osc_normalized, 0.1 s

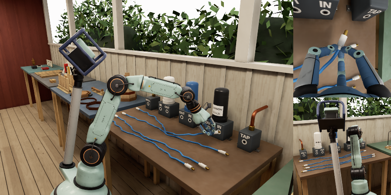R 505 -339 91, 41 -34 -84, -53 -84 8, 4, tips 0 -21 145, 4 1 146, -5 -1 146. Base. Camera -387 -959 607, 58 76 -29, 79 -61 -2

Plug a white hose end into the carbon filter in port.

[-0.014, 0.023, -0.009, 0.000, 0.006, 0.174, 0.28, 0.000, -0.011, 0.012, 0.006, 0.004, 0.019, -0.006, 0.003, 0.021, 0.000, 0.000, 0.000]
